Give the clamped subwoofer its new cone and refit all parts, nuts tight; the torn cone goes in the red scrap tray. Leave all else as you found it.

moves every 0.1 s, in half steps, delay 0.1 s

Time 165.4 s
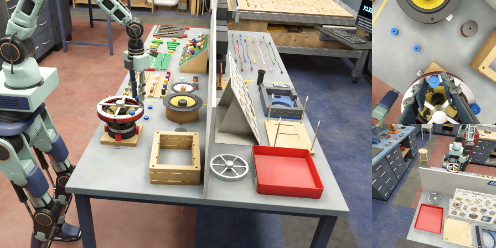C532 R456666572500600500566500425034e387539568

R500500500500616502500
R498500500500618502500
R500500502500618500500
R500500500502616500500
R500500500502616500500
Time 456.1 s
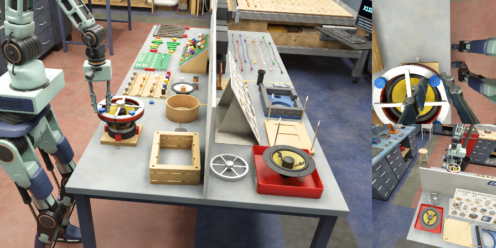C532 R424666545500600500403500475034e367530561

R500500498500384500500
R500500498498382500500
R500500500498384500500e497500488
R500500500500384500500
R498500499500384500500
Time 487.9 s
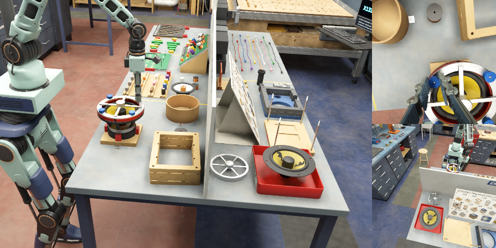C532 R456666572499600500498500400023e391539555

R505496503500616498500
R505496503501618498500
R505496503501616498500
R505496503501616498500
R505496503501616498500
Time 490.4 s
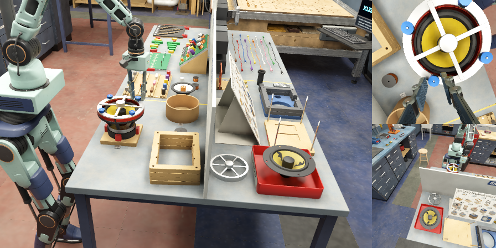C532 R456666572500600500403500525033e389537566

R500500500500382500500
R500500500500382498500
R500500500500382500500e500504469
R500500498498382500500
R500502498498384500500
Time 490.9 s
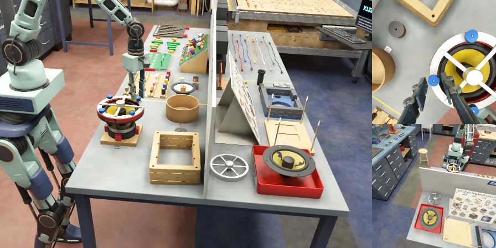C532 R456666572500600500444500417033e389538560

R498502500500382500500
R500500500500384500500
R500500498500384500500e506508466
R500500500499384502500
R500500498498384500500
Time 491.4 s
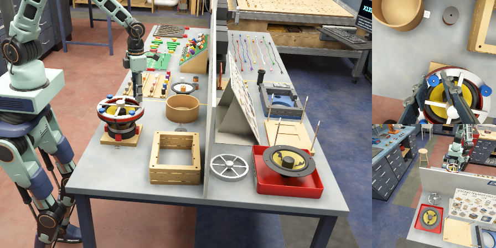C532 R456666572500600500539500408033e390539552

R500502500500384500500
R498502500500382502500e506516459
R500500500500384502500
R502500500500384500500
R500500500500384500500
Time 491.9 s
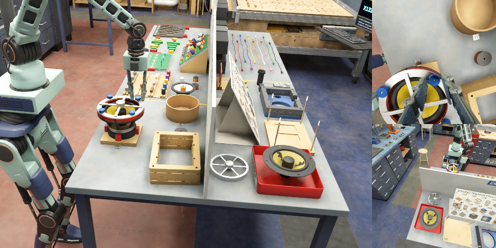C532 R456666572500600500600500494033e391543542

R498502500500382500500e509524452
R500502498500384500500
R500500498500384502500
R500500500499382502500
R500500500500402500500
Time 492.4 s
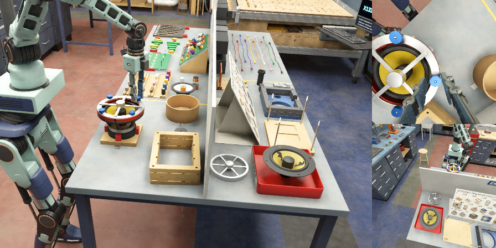C532 R456666572500600500540500592033e393549530

R500500500500448500500
hold
hold
hold
R500500500500500500487
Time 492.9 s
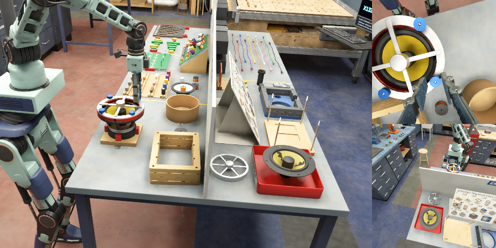C532 R456666572500600500507500600033e395553525

hold
hold
hold
hold
hold
R499500496500518500495
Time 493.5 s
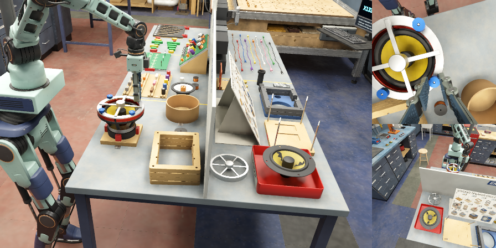C532 R456666572500600500506500600024e395553525

R499500496500562500500e494484518
R498500499500600500500
R498500499500612498500
R498500500498614499500
R498500500498614500500
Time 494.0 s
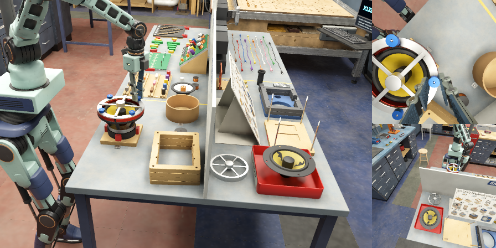C532 R456666573500600501563499577023e393548532

R496500501500614500500
R497498503500612500500
R499498502500614500500e495486536
R499498504500614500500
R499498504502612500500
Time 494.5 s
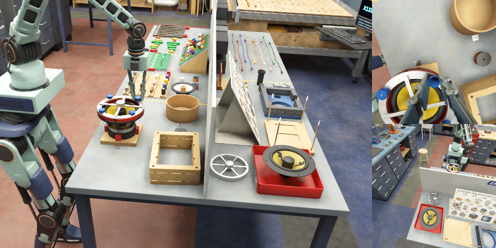C532 R456666573500600500598500482023e392542544

R500498506502614500500
R501498506500614500500
R502498508500614500500
R504498507502614500500
R504498507501612498500
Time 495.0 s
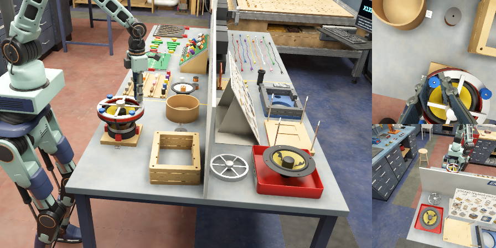C532 R456666572499600499533500406023e391540553

R504496507501612498500
R506496507501614498500
R506496507501614498500
R506496507501612498500e498498517
R507496504501612498500
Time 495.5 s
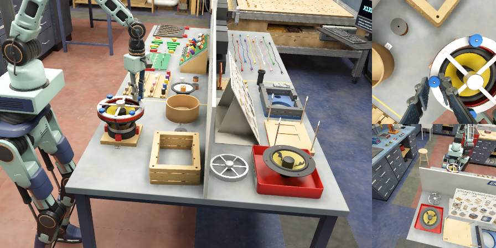C532 R456667572499600499442499419023e390538561

R507496504501612498500
R507496504501614498500
R507496504501612498500
R505496503501614498500
R505496503501614498500
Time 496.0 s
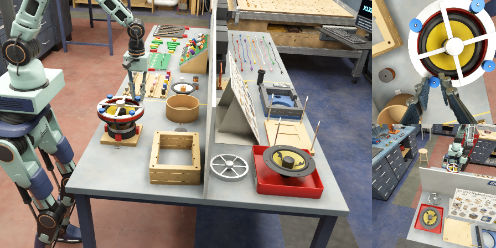C532 R456667571499600500401499511023e390538566

R505496503500612498500
R505496503500612498500
R505496503501594498500
R504496501501554498500
hold
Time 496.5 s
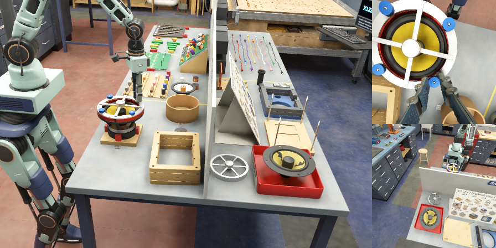C532 R455667572499600500466500594023e389538572

R504496501
hold
R504496501500500500510
hold
hold
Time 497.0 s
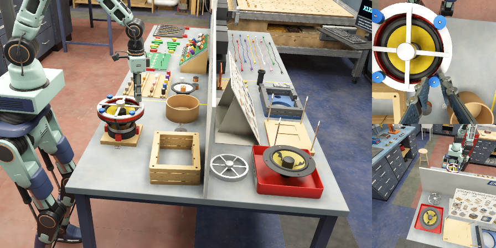C532 R456666572499600500473500596028e389538573

hold
R500500500500482498500
R500500500500436498500
R500500500500398500500
R500500500500384500500
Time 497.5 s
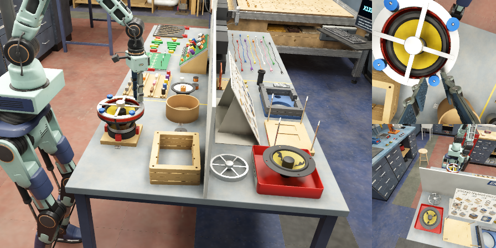C532 R456666572500600500444500583034e389537572

R500500500500384500500e501500471
R500500500500384498500
R500500498500382498500
R500500498498382500500
R500500500498382500500
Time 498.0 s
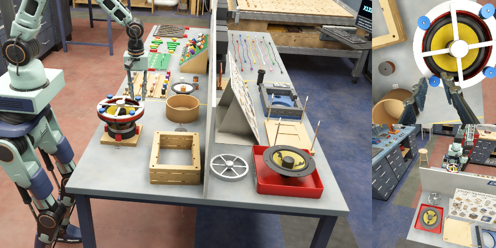C532 R456666572500600500401500486034e389537565

R500502500500384500500
R498502500500382500500e502504468
R498500500500384500500
R500500498498384500500
R500500500498384500500
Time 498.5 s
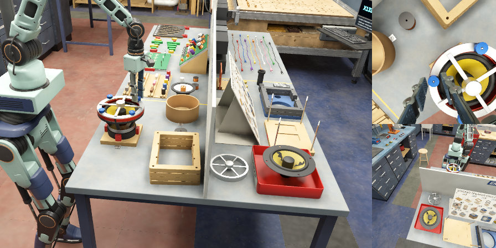C532 R456666572500600500467500405034e390538558

R500500500500382500500
R500500498500384502500
R498502499499384502500e505510464
R500502500500382500500
R500500500500384500500
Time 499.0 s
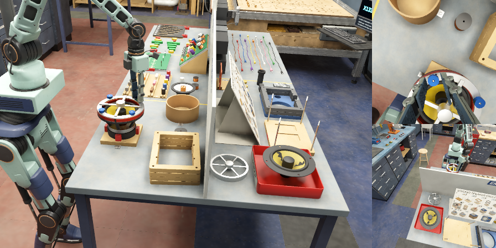C532 R456666572500600500562500422034e390540550

R500500500500384500500
R500502500500382500500
R500502498498382500500e507520455
R498500499498384500500
R500500500500386502500
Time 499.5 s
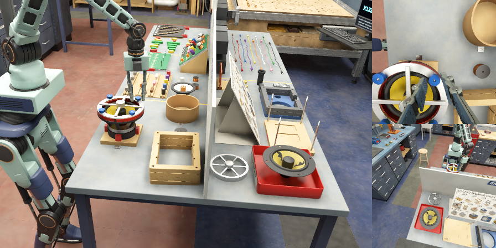C532 R456666572500600500595500531034e392544540

R500500500500384502500
R500502500500384502500
R500500500500402500500
R500500500500448500500
R498500500500484500500
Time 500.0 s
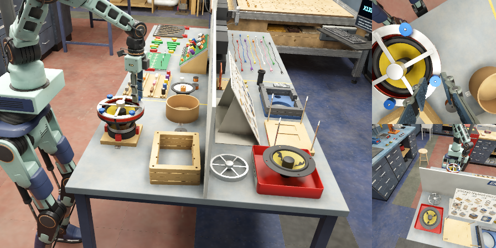C532 R456666572500600500527500596034e394551528

hold
hold
R500500500500502500486
hold
hold
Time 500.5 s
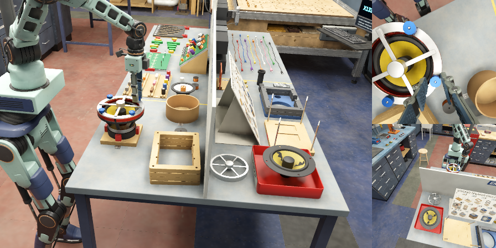C532 R456666572500600500524500597028e394551527

hold
hold
R499500494498500500495
R499500496498518500500
R497500497500564500500
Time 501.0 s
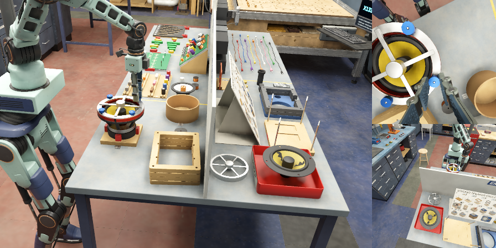C532 R456666573500600501526499597023e394551528

R497500497500602500500e493476537
R498500499498618500500
R496500501498618500500
R496500501500618500500
R497500503500620500500
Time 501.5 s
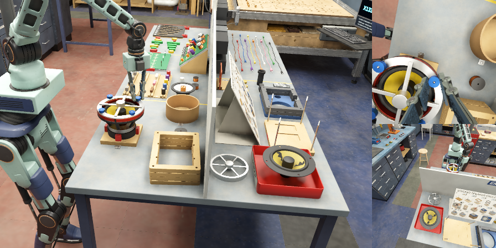C532 R456666573500600500594500535023e392545537

R497500503500620500500
R497498505500620500500
R499498504500620500500e498488533
R500498506500618500500
R500498506502618500500
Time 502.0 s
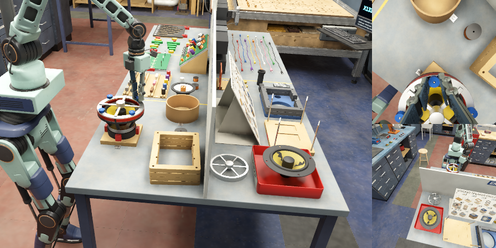C532 R456666572500600500573500431023e391541548

R502498508502620500500
R502498508502618500500
R504498507502620500500
R504498507502618500500
R506498507501620498500
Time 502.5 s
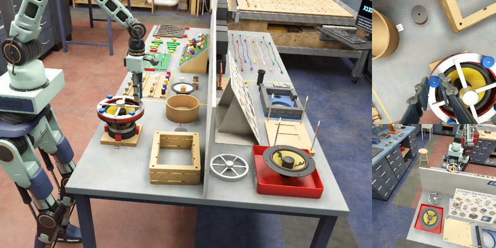C532 R456667572499600500471499404023e391539557

R506498507501618498500
R508498506501620498500
R508498506501618498500
R507498504501618498500
R507498504501620498500e496498517
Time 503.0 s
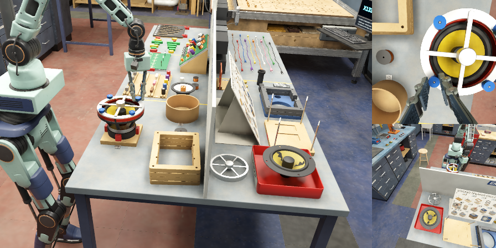C532 R456667572499600500401499483023e390538564

R507496502501620498500
R507498502501618498500
R505498503501620498500
R505498503500620498500
R504498501500600500500
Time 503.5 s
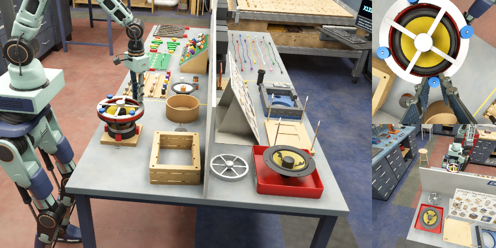C532 R455667572499600500441500581023e390538570

R504496501500556500500
hold
hold
R504496501501500498510
hold
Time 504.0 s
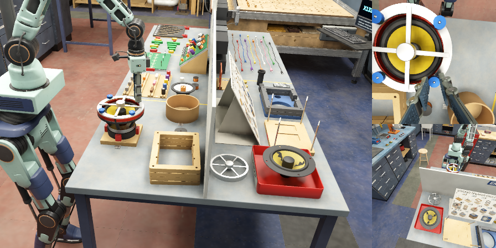C532 R455667572499600500473500596024e390538573

hold
hold
R500502500500498500500
R500502500498460500500
R500500500498414499500
